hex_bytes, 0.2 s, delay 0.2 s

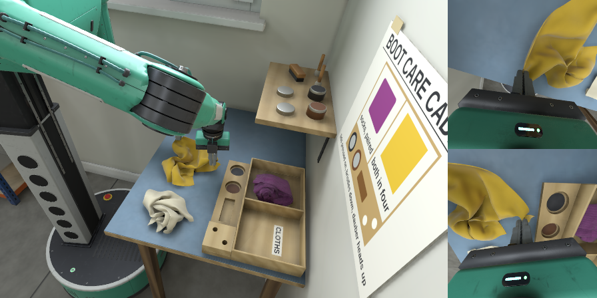R 6 660 673, 4 100 -1, 100 -4 -2, 1. L -132 660 804, 2 100 0, -5 0 -100, 2. Base. Camera 731, 5 66 75, 100 -7 0

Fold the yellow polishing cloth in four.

80E82880B800800800FFF8227F27FB7E680681AFFF7E27EA80A
